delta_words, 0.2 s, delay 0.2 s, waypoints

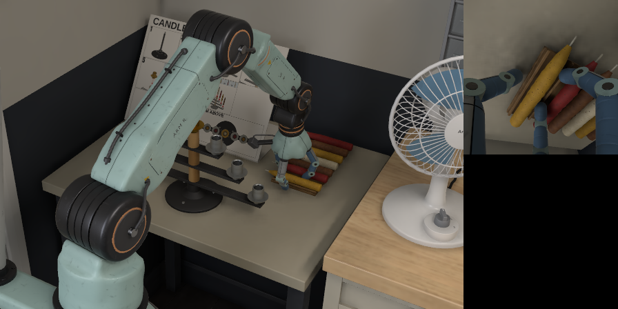R 171 1016 1450, 8 99 14, 48 -16 86, 52, tips 0 -33 147, 30 17 146, -29 17 146. Base. Camera 1039, 1 55 83, 100 -2 0

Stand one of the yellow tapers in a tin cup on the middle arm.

R down 5 ccw 1 close 13t500509500i494497500m506497500 B501500500
